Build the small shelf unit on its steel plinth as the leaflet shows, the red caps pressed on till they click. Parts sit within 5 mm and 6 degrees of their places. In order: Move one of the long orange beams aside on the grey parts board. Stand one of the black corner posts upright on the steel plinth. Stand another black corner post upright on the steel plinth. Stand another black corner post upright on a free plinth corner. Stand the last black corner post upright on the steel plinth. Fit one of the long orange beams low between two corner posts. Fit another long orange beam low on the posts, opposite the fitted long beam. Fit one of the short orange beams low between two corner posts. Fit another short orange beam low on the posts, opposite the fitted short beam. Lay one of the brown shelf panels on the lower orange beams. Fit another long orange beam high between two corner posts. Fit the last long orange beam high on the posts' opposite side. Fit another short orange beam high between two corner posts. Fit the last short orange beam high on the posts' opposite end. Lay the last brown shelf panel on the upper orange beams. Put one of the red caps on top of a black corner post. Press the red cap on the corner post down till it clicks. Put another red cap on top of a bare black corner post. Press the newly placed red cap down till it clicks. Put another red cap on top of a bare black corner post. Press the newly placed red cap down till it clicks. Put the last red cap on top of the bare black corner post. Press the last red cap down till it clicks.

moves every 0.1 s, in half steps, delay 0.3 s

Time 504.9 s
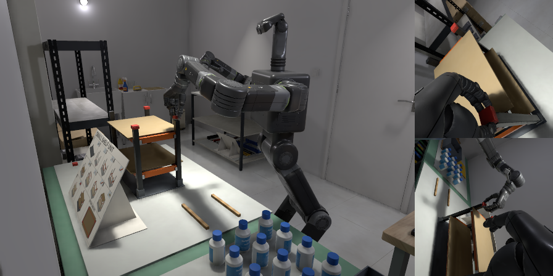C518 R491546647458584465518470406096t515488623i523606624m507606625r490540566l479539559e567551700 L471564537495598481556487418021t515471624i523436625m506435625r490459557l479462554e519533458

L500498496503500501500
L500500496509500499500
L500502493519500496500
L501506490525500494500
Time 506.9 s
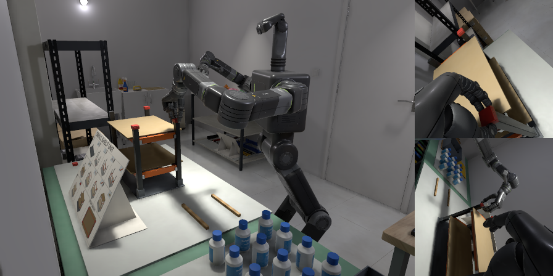C518 R492546647458584465518470406096t515488623i523606624m507606625r490540566l479539559e567551700 L471567535499600499556500417026t515474624i523433625m506433625r490459557l479462554e523540452

L501498497i500499500l501500502
L501490497r500499504l501500502
L502484499
L500478500r499499503
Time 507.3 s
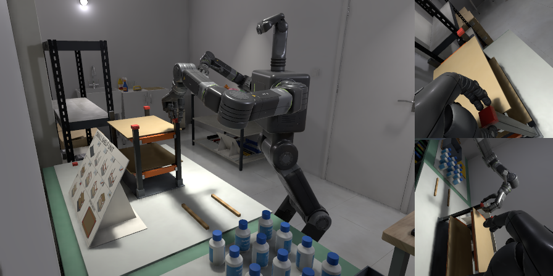C518 R492546647458584465518470406096t515488623i523606624m507606625r490540566l479539559e567551700 L471567535499600499556500417031t515476624i524431625m506430625r490460560l478462557e523540452

L499480503r499500502l500499501
L495484508
L490490515
L486496520
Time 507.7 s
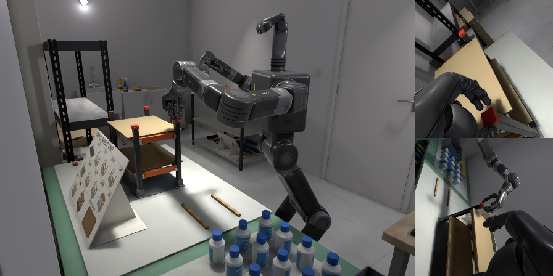C518 R492546647458584465518470406096t515488623i523606624m507606625r490540566l479539559e567551700 L470565536499600499556500417032t515477624i524430625m506430625r490459564l479462558e523539452

L485502518
L492510510
L498514501
L502514496
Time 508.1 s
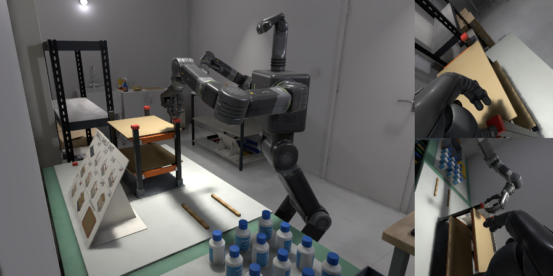C518 R492546647458584465518470406096t515488623i523606624m507606625r490540566l479539559e567551700 L469563539500600499556500417032t515477624i524430625m506430625r490459565l479461559e520538455

L502516496
L501522497
L499524498
L498524497t500502501
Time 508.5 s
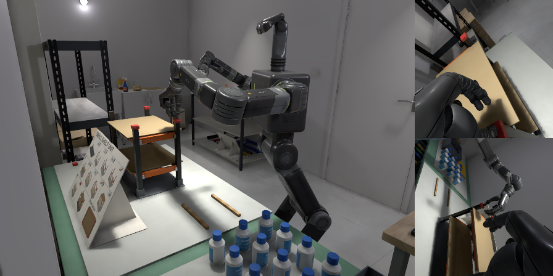C518 R492546647458584465518470406096t515488623i523606624m507606625r490540566l479539559e567551700 L467564540499600499556500417031t515476624i524430625m506430625r490459565l479461559e519539456

L500522496
L499514494
L499504494t501503501
L499498494
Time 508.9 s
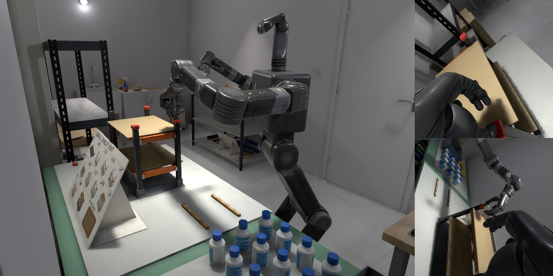C518 R492546647458584465518470406096t515488623i523606624m507606625r490540566l479539559e567551700 L468564541499600499556500417030t515475624i524430625m506430625r490459565l479461559e519539457

L502492492
L510490485
L517492478t499500500e516496481
L519498477t500499500e518496480
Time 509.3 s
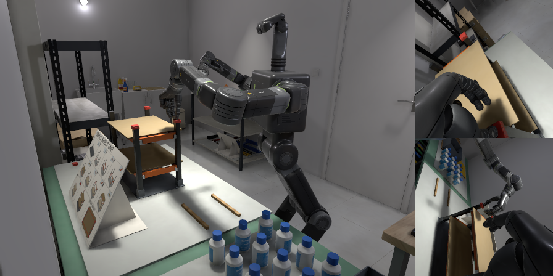C518 R492546647458584465518470406096t515488623i523606624m507606625r490540566l479539559e567551700 L467564540500600499556499417032t515477625i524430625m506430625r490459565l479461559e519539457

L514504480
L507512489
L503518493
L501520497
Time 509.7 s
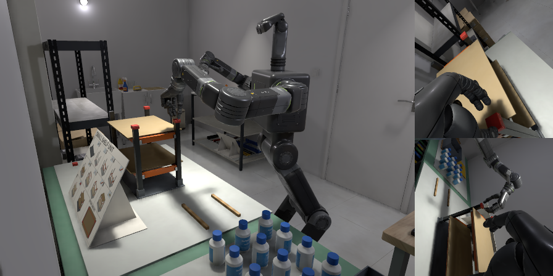C518 R492545647458584465518470406096t515488623i523606624m507606625r490540566l479539559e567550700 L470563537499600499556500417033t515478625i524430625m506430625r490459565l479461559e522538453

L501518497
L502510499
hold
hold
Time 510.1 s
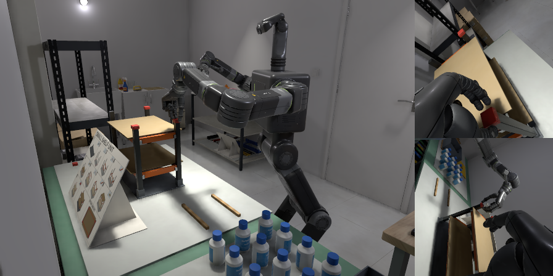C518 R492546647458584465518470406096t515488623i523606624m507606625r490540566l479539559e567551700 L471566535499600499556500417032t515477625i524430625m506430625r490459565l479461559e523540452

hold
L501500497
hold
L499502498
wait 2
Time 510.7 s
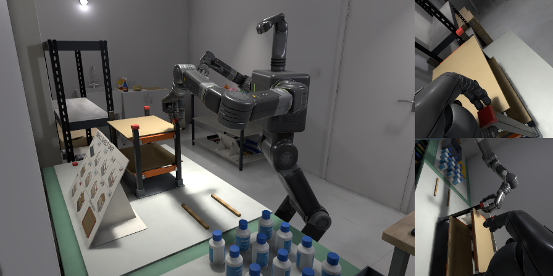C518 R492546647458584465518470406096t515488623i523606624m507606625r490540566l479539559e567551700 L471568535499600499556500417032t515477625i524430625m506430625r490459565l479461559e523541452

hold
Lt500496500i500503500m500503500
Lt500494500i500505500m500505500
Lt500494500i500505500
Lt500494500i500505500m500505500
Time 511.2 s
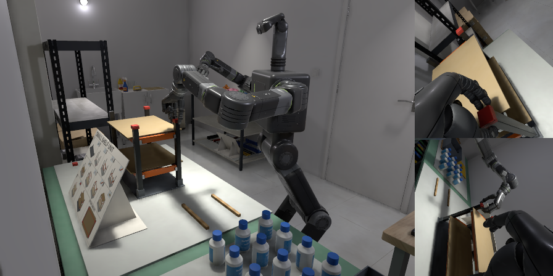C518 R492546647458584465518470406096t515488623i523606624m507606625r490540566l479539559e567551700 L470568536499600499556500417032t515477625i524430625m506430625r490459565l479461559e523541452

L501498497t500500499i500505500m501500500
Lt500496498i500501499m500501499
Lt500492498i500502499m500503499r500500498l500500498
Lt500491498r500500497
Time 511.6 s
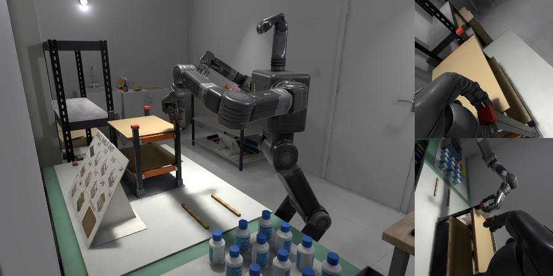C518 R492546647458584465518470406096t515488623i523606624m507606625r490540566l479539559e567551700 L470568536499600499556500417023t515473625i524435626m506434626r490459565l479461559e523541452

Ll501500497
Lt500493499m500503499r500500497
Lr500500497l501499498
L501494497l500499498
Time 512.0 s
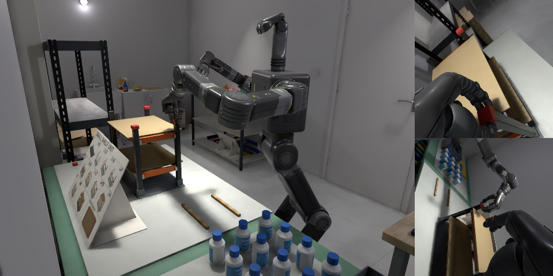C518 R492546647458584465518470406096t515488623i523606624m507606625r490540566l479539559e567551700 L470568536499600499556500417023t515472624i524435625m506434626r490459563l478461558e523541452

L501490497
L502490499i499503499r500499498l500499498
hold
hold
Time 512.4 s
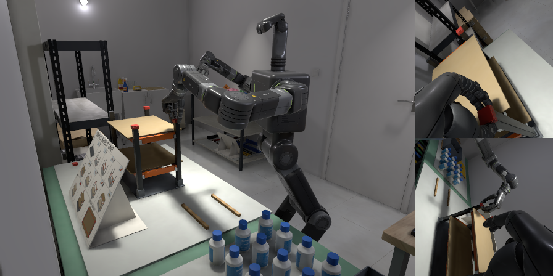C518 R492546647458584465518470406096t515488623i523606624m507606625r490540566l479539559e567551700 L470568535500600499556500417023t515472625i524435625m506434626r490459560l479460555e523541452

hold
Lt500497499i500502500m500502499
L501494497t501500500i501500500m500501500
Lt500501500i500499500m500499500
Lt500501500i500498500m500498500
Lt500502500i499497500m500497500
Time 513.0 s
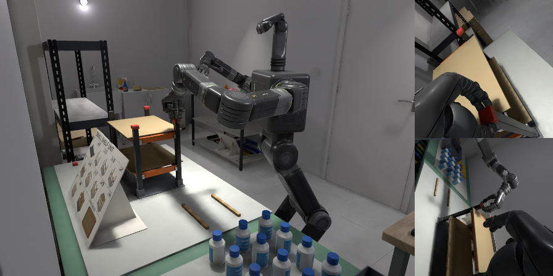C518 R491546647458584465518470406096t515488623i523606624m507606625r490540566l479539559e567551700 L470568536499600499556500417023t515472625i524435625m506434626r490458559l478459553e523541452

Lt500503500i500497500m500497500
Lt500508500i500492500m500492500r500500502l500500502
Lt500508500i500492500m500492500r500502503
Lr500502504
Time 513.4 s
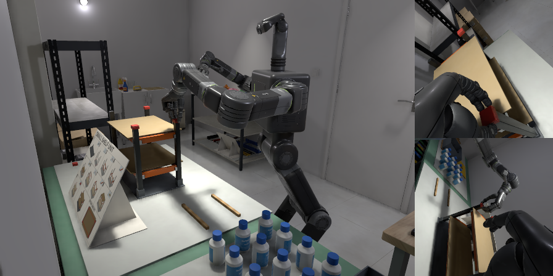C518 R492546647458584465518470406096t515488623i523606624m507606625r490540566l479539559e567551700 L470567536499600499556500417027t515474625i524433626m507432626r490458559l478459553e523540452

Lr500502503l501502503
Lr500500502l501502503
Lr500500502l501501503
L502490499l500500502
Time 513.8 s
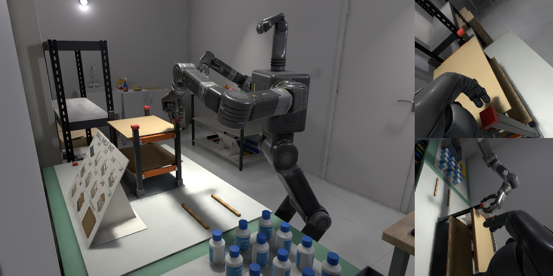C518 R492546647458584465518470406096t515488623i523606624m507606625r490540566l479539559e567551700 L470567535499600499556500417042t515481625i524425626m507424626r490460561l478459555e523540452

L502478499t500500499m500501499r500500502
L502466499r500499501l500500501
L501462497r500499501
L509462488497500502500
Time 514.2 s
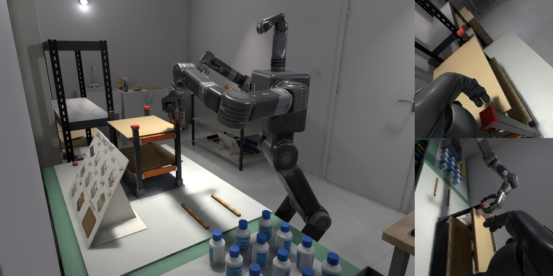C518 R492546647458584465518470406096t515488623i523606624m507606625r490540566l479539559e567551700 L470567536499600499556500417045t515483625i524424626m507423626r490461565l479461558e523540452

L519464470489498504500
L533466445486496508500
L546470421492496510500e560486445
L556476403502498511500e588498429
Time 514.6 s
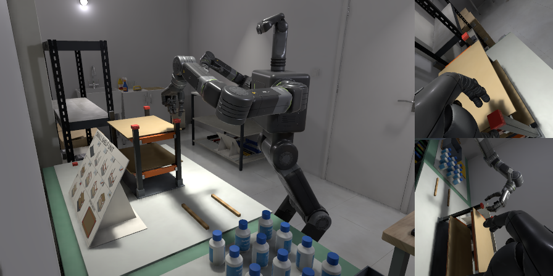C518 R491546647458584465518470406096t515488623i523606624m507606625r490540566l479539559e567551700 L471560535499600498556499417044t515483624i524424626m507424625r490460566l479461559e523537452

L561480396508500509500
L562484397511500507500
L560486398514502508500
L559488399514502508500
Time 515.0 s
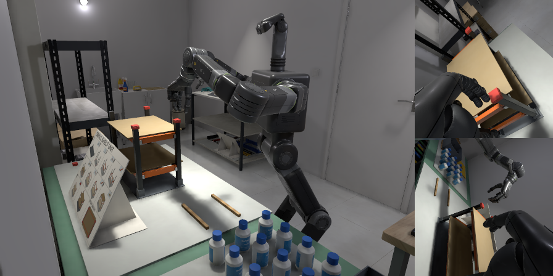C518 R491546647458584465518470406096t515488623i523606624m507606625r490540566l479539559e567551700 L477555524494600492558497418044t515483624i524424626m507424625r490460566l479461559e534534442

L559486399517502509500
L560486401519502508500
L560486398520502506500
L560486398520502506500
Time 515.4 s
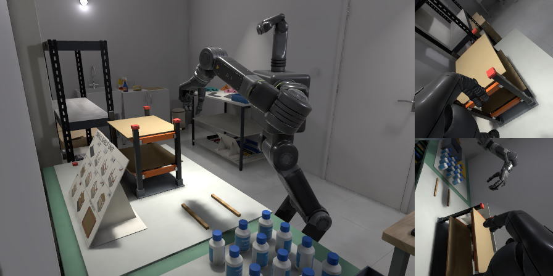C518 R492546647458584465518470406096t515488623i523606624m507606625r490540566l479539559e567551700 L491551501486599502557510418044t515483624i524424626m507424625r490460566l479461559e559538430

L557486398523502507500
L557488400526502508500
L555488401530502508500e594494520
L541490424526500505500e561500517
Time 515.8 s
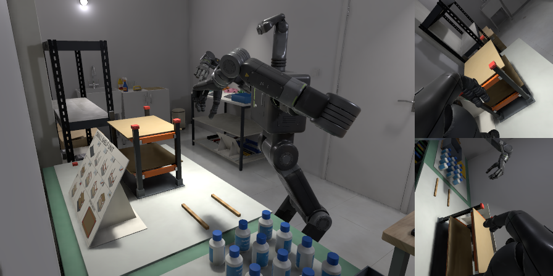C518 R492545647458584465518470406096t515488623i523606624m507606625r490540566l479539559e567551700 L502549484481597514555522420044t515483624i524424626m507424625r490460566l479461559e588539426

L518494461514500503500e528502509
L501500490e505502501
hold
hold
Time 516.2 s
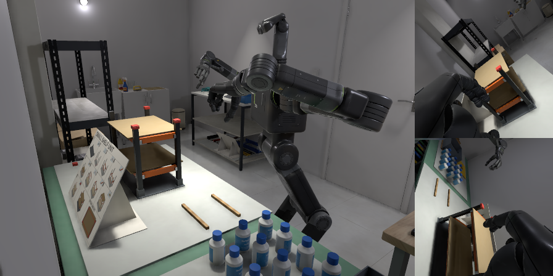C518 R492545647458584465518470406096t515488623i523606624m507606625r490540566l479539559e567551700 L514545463474590534553543426044t515483624i524424626m507424625r490460566l479461559e608537430

hold
hold
L498500501
L495500503
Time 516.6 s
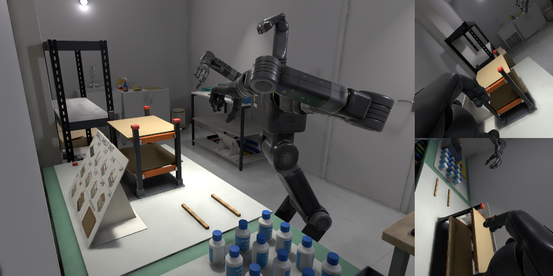C518 R492546647458584465518470406096t515488623i523606624m507606625r490540566l479539559e567551700 L515545462474590535552544427044t515483624i524424626m507424625r490460566l479461559e609537430

hold
hold
hold
hold
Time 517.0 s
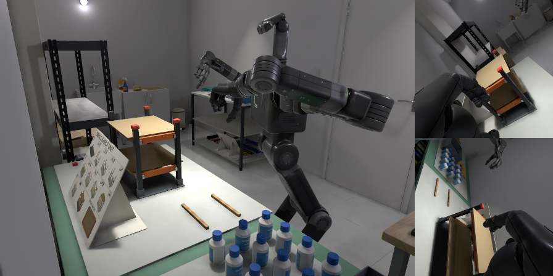C518 R492545647458584465518470406096t515488623i523606624m507606625r490540566l479539559e567551700 L515545462474590535552543427044t515483624i524424626m507424625r490460566l479461559e609537430

B500499502
B502497510
B504493521
B506489532
B507485542
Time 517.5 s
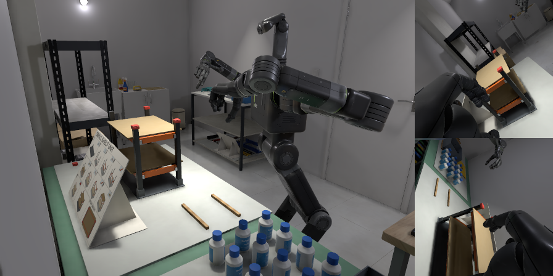C518 R492545647458584465519470406096t515488623i523606624m507606625r490540566l479539559e567551700 L515545462474590535552543427044t515483624i524424626m507424625r490460566l479461559e609537430

B509482553
B511479562
B512477569
B513475574
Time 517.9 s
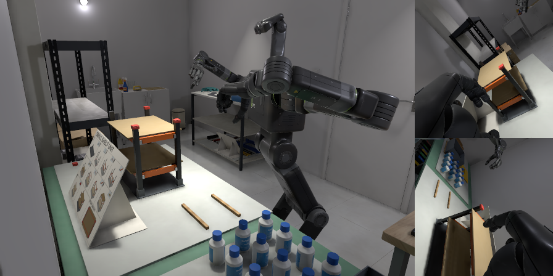C518 R483545642461584462526470408096t515488623i523606624m507606625r490540566l479539559e553551703 L521546460472590533558543431044t515483624i524424626m507424625r490460566l479461559e617537437

B514474579
B516472584
B516472585
B516472585
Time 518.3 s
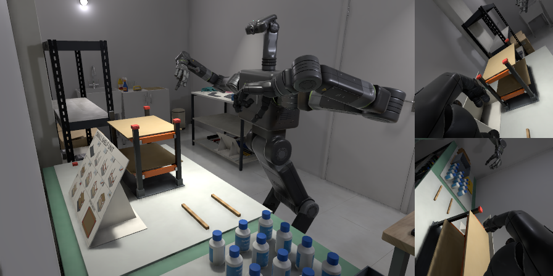C518 R463545632469584455543470415096t515488623i523606624m507606625r490540566l479539559e521551704 L535545460466590527570543444044t515483624i524424626m507424625r490460566l479461559e634537455

B515473581
B514474578
B513475574
B512477567
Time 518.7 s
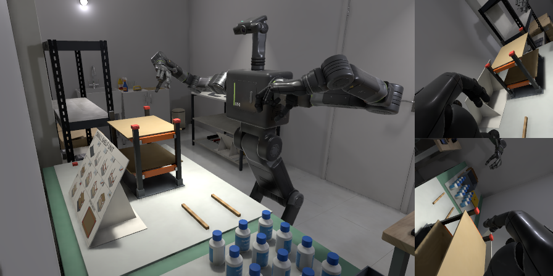C518 R442546612481584449562470428096t515488623i523606624m507606625r490540566l479539559e481550696 L553545463460590518582543462044t515483624i524424626m507424625r490460566l479461559e650537482

B511480560
B509483551
B507486541
B505489530
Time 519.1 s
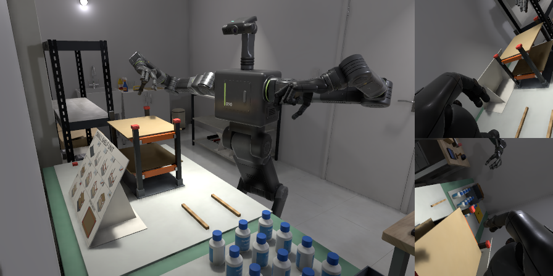C518 R428546592492584446576470443096t515488623i523606624m507606625r490540566l479539559e448551682 L568545469458590509588543480044t515483624i524424626m507424625r490460566l479461559e659537508

B504494519
B502497509
hold
L502500496
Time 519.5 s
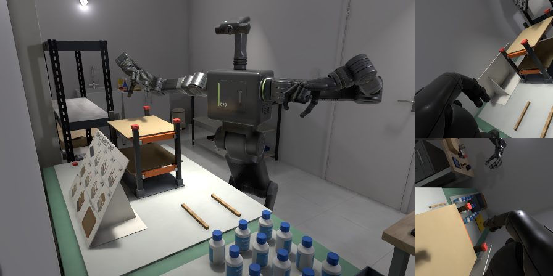C518 R421546578499584445583470453096t515488623i523606624m507606625r490540566l479539559e430551670 L575545474457590504590543491044t515483624i524424626m507424625r490460566l479461559e661537524

hold
hold
hold
R496456498
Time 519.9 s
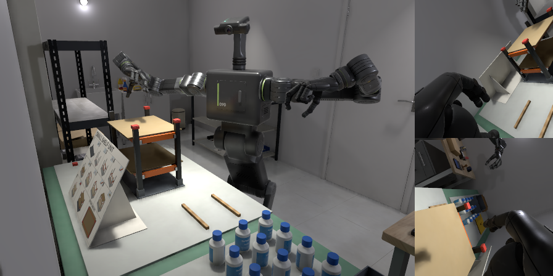C518 R421545576500584445584470454096t515488623i523606624m507606625r490540566l479539559e428551668 L576545475457590503590543493044t515483624i524424626m507424625r490460566l479461559e661537526

R498412497
R501388497
R501394497
R501432497
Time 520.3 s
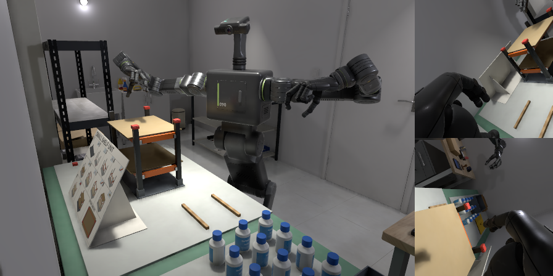C518 R421545576500584445583470454096t515488623i523606624m507606625r490540566l479539559e427550668 L576545475457590503590543493044t515483624i524424626m507424625r490460566l479461559e661537526

hold
hold
hold
R497500499
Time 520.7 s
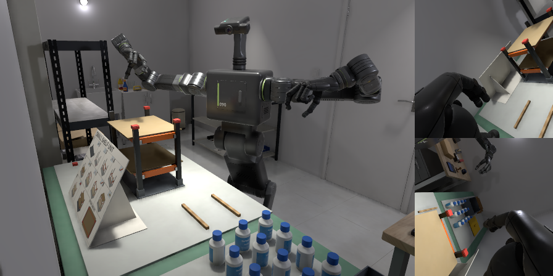C518 R421523576500584445584470454096t515488623i523606624m507606625r490540566l479539559e422540661 L576545475457590503590543493044t515483624i524424626m507424625r490460566l479461559e661537526

hold
R498506497e500506500 L498506497e501504502
R498518497e501516502 L498518497e501512502
R498532497e502526503 L499532498e499522503
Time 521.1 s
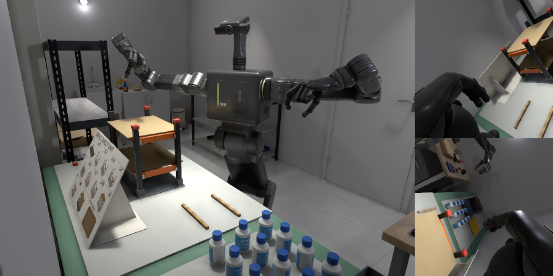C518 R421523576500584445583470454096t515488623i523606624m507606625r490540566l479539559e422540661 L576545475457590503590543493044t515483624i524424626m507424625r490460566l479461559e661537526

R498542497e504532507 L499542498e500524507
R498542497e504532507 L499542498e499524505
R499536498e502530503 L499536498e499526503
R499528498e501528502 L498528497e498528501
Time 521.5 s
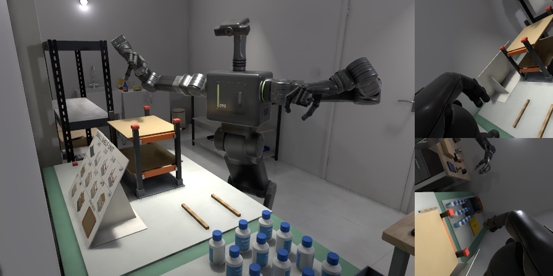C518 R421526576500584445583470454096t515488623i523606624m507606625r490540566l479539559e422543661 L576549475457590503590543493044t515483624i524424626m507424625r490460566l479461559e661539526

R498530497e501528502 L498530497e498528501
R497532495e500528500 L498532497e498528501
R498530497e500530500 L498530497e498528501
R499532498e500532500 L498532497e498530501
